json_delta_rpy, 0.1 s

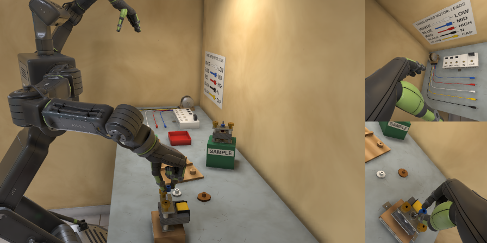R 129 -749 143, 4 0 -100, 99 -12 4, 2, tips 14 35 125, 16 58 126, 7 44 65, -10 42 58, -22 41 53. L 422 56 515, 0 0 -100, -99 -14 0, 96, tips 15 12 123, 21 -106 124, 4 -106 125, -13 -107 122, -28 -104 102. Base. Camera -220 -1282 530, 56 76 -32, 81 -59 2

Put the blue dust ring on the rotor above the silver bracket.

{"right": {"position": {"x": 0.4, "y": 0.1, "z": -2.2}, "grip": 0.00}}
